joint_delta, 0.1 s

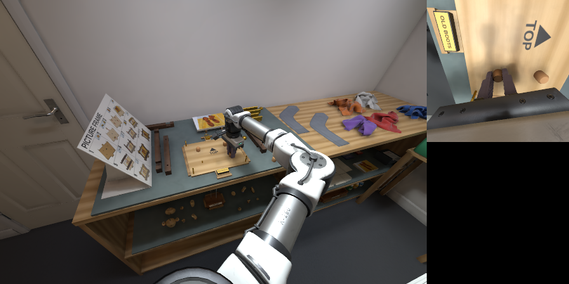R joints 66 94 -97 77 -85 85 -94, 775 -280 877, -1 0 -100, 97 26 -1, 20. Torso joints 629. Base. Camera 251 -25 1431, 74 -23 -64, -30 -96 0

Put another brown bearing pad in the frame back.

R500500500500500500500514 B500500500
